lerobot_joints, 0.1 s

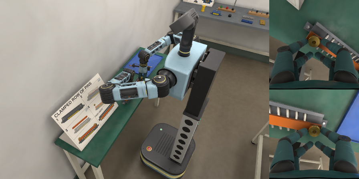R joints 65 44 -90 117 66 -82 147, 373 -123 61, 0 0 -100, 31 -95 0, 30, tips 18 -23 131, 19 23 132, -19 10 127, -19 -10 127. L joints 81 39 -108 118 72 -73 -148, 358 105 60, 0 0 -100, 63 -78 0, 30, tips 19 23 131, 19 -23 131, -19 -10 127, -19 10 127. Torso joints 697. Base. Camera -191 911 1134, 37 -59 -72, -85 -53 1
{"right_j1.pos": 65.0, "right_j2.pos": 43.8, "right_j3.pos": -90.5, "right_j4.pos": 116.7, "right_j5.pos": 65.7, "right_j6.pos": -82.4, "right_j7.pos": 146.6, "right_grip.pos": 27, "right_thumb_x.pos": 18.4, "right_thumb_y.pos": -22.8, "right_thumb_z.pos": 131.3, "right_index_x.pos": 18.6, "right_index_y.pos": 23.2, "right_index_z.pos": 131.6, "right_middle_x.pos": -18.6, "right_middle_y.pos": 9.7, "right_middle_z.pos": 127.0, "right_ring_x.pos": -18.6, "right_ring_y.pos": -9.9, "right_ring_z.pos": 127.0, "left_j1.pos": 80.6, "left_j2.pos": 39.2, "left_j3.pos": -108.0, "left_j4.pos": 118.4, "left_j5.pos": 71.5, "left_j6.pos": -72.8, "left_j7.pos": -147.7, "left_grip.pos": 27, "left_thumb_x.pos": 18.6, "left_thumb_y.pos": 23.0, "left_thumb_z.pos": 131.3, "left_index_x.pos": 18.6, "left_index_y.pos": -23.1, "left_index_z.pos": 131.4, "left_middle_x.pos": -18.6, "left_middle_y.pos": -9.9, "left_middle_z.pos": 126.8, "left_ring_x.pos": -18.6, "left_ring_y.pos": 9.6, "left_ring_z.pos": 127.0, "t1.pos": 697.5, "forward.pos": 0.0, "left.pos": 0.0, "turn_left.pos": 0.0}

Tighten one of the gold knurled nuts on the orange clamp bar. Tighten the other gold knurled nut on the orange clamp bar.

{"right_j1.pos": 68.8, "right_j2.pos": 44.9, "right_j3.pos": -94.2, "right_j4.pos": 115.9, "right_j5.pos": 67.9, "right_j6.pos": -79.8, "right_j7.pos": 108.8, "right_grip.pos": 34, "right_thumb_x.pos": 18.4, "right_thumb_y.pos": -26.5, "right_thumb_z.pos": 130.8, "right_index_x.pos": 18.6, "right_index_y.pos": 27.2, "right_index_z.pos": 131.0, "right_middle_x.pos": -18.6, "right_middle_y.pos": 23.6, "right_middle_z.pos": 130.2, "right_ring_x.pos": -18.6, "right_ring_y.pos": -23.2, "right_ring_z.pos": 130.1, "left_j1.pos": 77.1, "left_j2.pos": 38.2, "left_j3.pos": -103.6, "left_j4.pos": 115.8, "left_j5.pos": 70.9, "left_j6.pos": -75.3, "left_j7.pos": -112.2, "left_grip.pos": 32, "left_thumb_x.pos": 18.6, "left_thumb_y.pos": 26.2, "left_thumb_z.pos": 131.3, "left_index_x.pos": 18.6, "left_index_y.pos": -26.7, "left_index_z.pos": 131.4, "left_middle_x.pos": -18.6, "left_middle_y.pos": -23.2, "left_middle_z.pos": 131.0, "left_ring_x.pos": -18.6, "left_ring_y.pos": 23.5, "left_ring_z.pos": 131.2, "t1.pos": 697.1, "forward.pos": 0.0, "left.pos": -0.1, "turn_left.pos": 0.0}
